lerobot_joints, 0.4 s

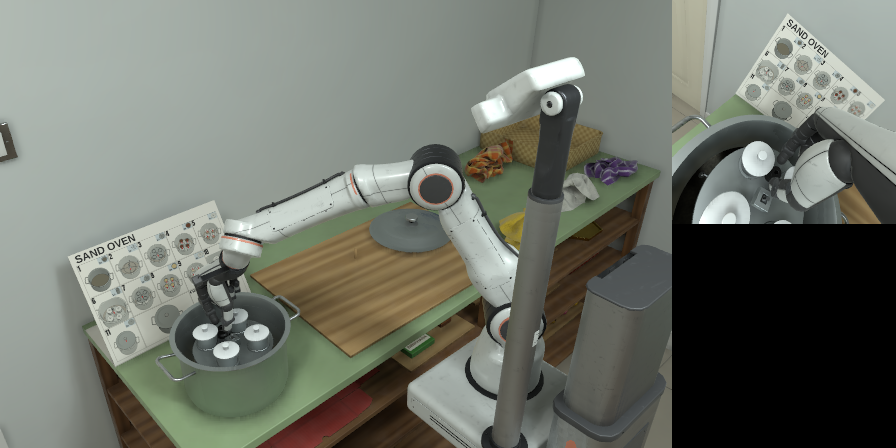R joints -44 24 93 -44 49 48, 571 419 160, -10 0 -100, 99 5 -10, 12, tips 21 43 177, 25 89 178, 6 62 106, -14 57 94, -31 55 85. Torso joints 470. Base. Camera -504 925 1110, 67 -54 -51, -64 -77 -2
{"j1.pos": -44.1, "j2.pos": 23.9, "j3.pos": 93.4, "j4.pos": -43.6, "j5.pos": 49.2, "j6.pos": 47.8, "grip.pos": 9, "thumb_x.pos": 21.3, "thumb_y.pos": 42.6, "thumb_z.pos": 176.8, "index_x.pos": 25.2, "index_y.pos": 89.1, "index_z.pos": 178.1, "middle_x.pos": 6.4, "middle_y.pos": 62.1, "middle_z.pos": 105.8, "ring_x.pos": -13.9, "ring_y.pos": 57.0, "ring_z.pos": 94.1, "little_x.pos": -30.5, "little_y.pos": 55.5, "little_z.pos": 85.0, "t1.pos": 469.7, "forward.pos": 0.0, "left.pos": 0.0, "turn_left.pos": 0.0}

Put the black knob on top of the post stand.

{"j1.pos": -43.9, "j2.pos": 24.3, "j3.pos": 93.4, "j4.pos": -42.8, "j5.pos": 48.7, "j6.pos": 47.0, "grip.pos": 9, "thumb_x.pos": 20.7, "thumb_y.pos": 42.1, "thumb_z.pos": 176.1, "index_x.pos": 25.9, "index_y.pos": 89.6, "index_z.pos": 178.6, "middle_x.pos": 6.3, "middle_y.pos": 62.0, "middle_z.pos": 105.7, "ring_x.pos": -14.0, "ring_y.pos": 57.6, "ring_z.pos": 93.7, "little_x.pos": -29.4, "little_y.pos": 55.5, "little_z.pos": 84.9, "t1.pos": 469.7, "forward.pos": -0.2, "left.pos": 0.0, "turn_left.pos": 0.0}
